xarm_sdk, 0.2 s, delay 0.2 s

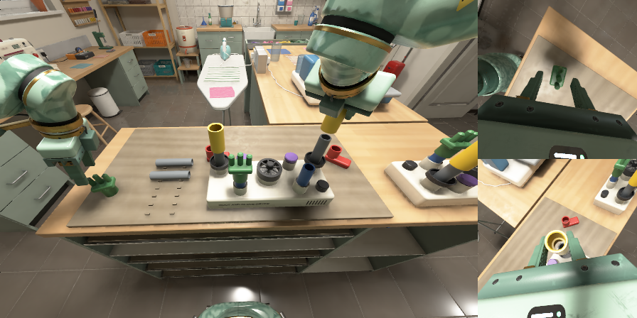R 473 -229 255, 51 -49 -71, -70 -71 -2, 36. L 431 374 121, -8 25 -96, 95 32 0, 55. Base. Camera 164 -3 430, 69 -2 -72, -3 -100 0
right.set_servo_cartesian([473.0, -229.3, 255.2, -178.8, -44.8, -45.5])
right.set_gripper_position(279)
left.set_servo_cartesian([431.1, 374.4, 120.6, 179.9, -15.3, 108.5])
left.set_gripper_position(424)
base.move(0.0, 0.0, 0.0)

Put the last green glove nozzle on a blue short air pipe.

right.set_servo_cartesian([470.5, -232.1, 252.8, -179.1, -44.6, -45.5])
right.set_gripper_position(241)
left.set_servo_cartesian([431.4, 374.6, 120.4, 179.9, -15.3, 108.4])
base.move(-0.1, 0.1, 0.0)
